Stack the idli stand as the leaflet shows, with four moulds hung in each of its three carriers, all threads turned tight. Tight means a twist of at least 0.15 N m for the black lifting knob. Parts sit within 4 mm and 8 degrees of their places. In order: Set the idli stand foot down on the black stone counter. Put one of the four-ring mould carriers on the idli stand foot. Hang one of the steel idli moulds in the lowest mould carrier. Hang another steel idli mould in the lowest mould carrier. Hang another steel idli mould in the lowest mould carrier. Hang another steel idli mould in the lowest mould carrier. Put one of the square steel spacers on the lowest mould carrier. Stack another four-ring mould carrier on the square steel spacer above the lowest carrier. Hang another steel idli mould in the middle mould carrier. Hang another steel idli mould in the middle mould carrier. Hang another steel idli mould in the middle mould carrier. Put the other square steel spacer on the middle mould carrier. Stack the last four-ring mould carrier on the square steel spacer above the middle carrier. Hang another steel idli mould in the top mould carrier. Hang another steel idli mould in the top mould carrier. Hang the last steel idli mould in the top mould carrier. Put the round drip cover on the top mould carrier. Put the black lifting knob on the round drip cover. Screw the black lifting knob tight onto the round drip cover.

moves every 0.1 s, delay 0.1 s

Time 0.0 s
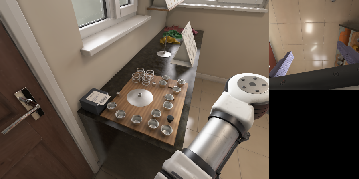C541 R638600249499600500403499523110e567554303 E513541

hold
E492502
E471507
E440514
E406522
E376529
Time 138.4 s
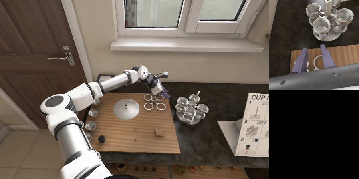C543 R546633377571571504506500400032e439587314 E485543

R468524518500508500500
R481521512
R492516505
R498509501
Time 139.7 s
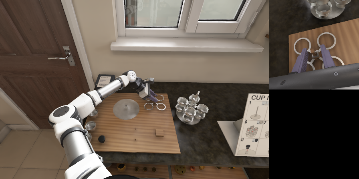C543 R535649384571570497496500400032e440599313 E485543

R500509500
R500505500500500500468
R500502500
R500502500
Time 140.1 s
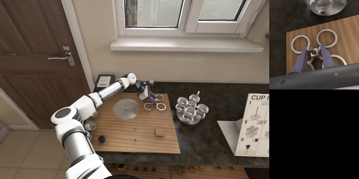C543 R535653384571570497496500400030e441601313 E485543

hold
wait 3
R500493500
R500484500
R501467500
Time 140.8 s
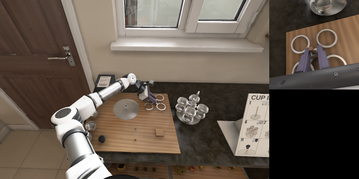C543 R535652384571571497496500400018e441601313 E485543

R502456499
R505451496500499500500
R511453492500497500500
R519457486500495499500
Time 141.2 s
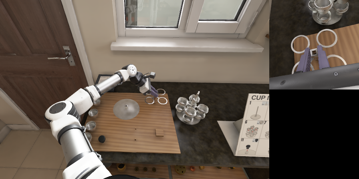C543 R535637384570571498497500400018e439593313 E485543

R524461482500494499500
R530466476500493500500
R535469473500491500500
R538470471500490500500e502460500
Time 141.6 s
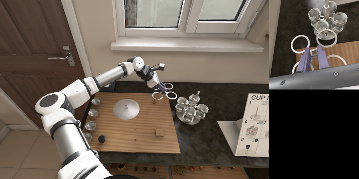C543 R544621376570571504505500400018e437582313 E485543

R539471470500490499500e508456502
R540474472500490499500
R540478475500490499500
R534486483499492500500
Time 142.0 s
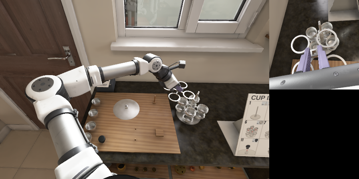C543 R560609365569571514520501402018e440564314 E485543

R526493491499495500500
R514498497500497500500
hold
hold
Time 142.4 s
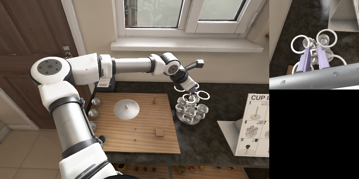C543 R571606360568571520528500404018e448553316 E485543

hold
R503500501
R506500502
R512500504
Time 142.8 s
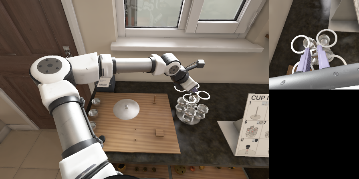C543 R572606360567571520528500404018e448553316 E485543

R516500505
R519500505
R518500505
R515501504
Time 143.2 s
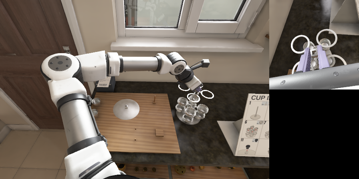C543 R578606362567571520528500404018e454553319 E485543

R512503504
R507505502
R504506501
R501507501500500499500
